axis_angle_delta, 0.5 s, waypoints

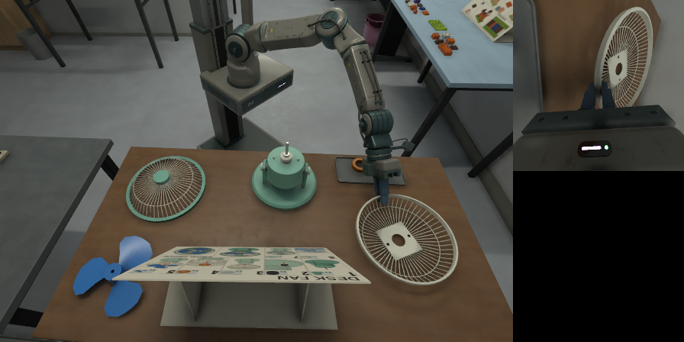R 832 -126 784, 59 -37 -72, 62 -37 70, 11. Base. Camera 873 -643 1430, -46 39 -79, 68 74 -3

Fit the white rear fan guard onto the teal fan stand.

position: -3.2 -0.7 20.2; rotation: -0.02 -0.05 -1.00 10.9; gripper: 0.0
base: 0.0 0.0 0.0
